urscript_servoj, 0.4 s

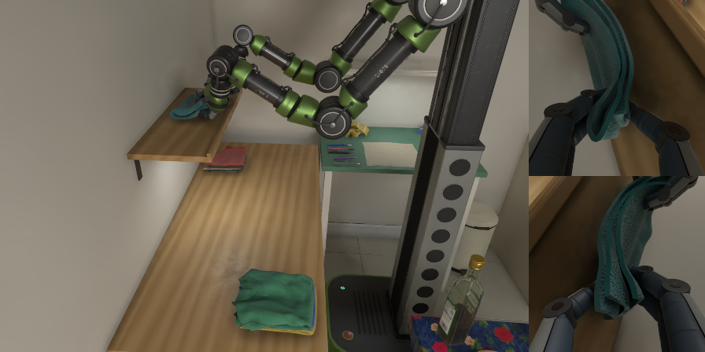R joints -2 29 93 14 -108 -40, 712 -88 444, 58 63 -52, 35 38 86, 6, tips 0 -11 145, 12 12 147, -12 12 147. L joints -5 29 92 14 -107 -38, 713 58 443, 56 -64 -52, -34 39 -86, 5, tips 0 10 145, 12 -12 147, -12 -12 147. Torso joints 843. Base. Camera 398 1243 891, 8 -86 -51, -100 -9 -1
servoj([-0.0364, 0.4980, 1.6269, 0.2430, -1.8767, -0.6900]) # right
rq_move(243) # right
set_thumb([0.000, -0.011, 0.145]) # right
set_index([0.012, 0.012, 0.147]) # right
set_middle([-0.012, 0.012, 0.147]) # right
servoj([-0.0879, 0.5109, 1.6032, 0.2359, -1.8620, -0.6668]) # left
rq_move(245) # left
set_thumb([0.000, 0.010, 0.145]) # left
set_index([0.012, -0.012, 0.147]) # left
set_middle([-0.012, -0.012, 0.147]) # left
set_torso([0.843])
set_base([0.000, 0.000, 0.0000])

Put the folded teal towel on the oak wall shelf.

servoj([-0.0405, 0.4963, 1.6381, 0.2331, -1.9009, -0.6860]) # right
rq_move(194) # right
set_thumb([0.000, -0.024, 0.146]) # right
set_index([0.012, 0.023, 0.147]) # right
set_middle([-0.012, 0.022, 0.147]) # right
servoj([-0.0904, 0.5098, 1.6128, 0.2298, -1.8847, -0.6649]) # left
rq_move(193) # left
set_thumb([0.000, 0.024, 0.145]) # left
set_index([0.012, -0.023, 0.146]) # left
set_middle([-0.012, -0.023, 0.146]) # left
set_base([0.000, 0.000, -0.0003])
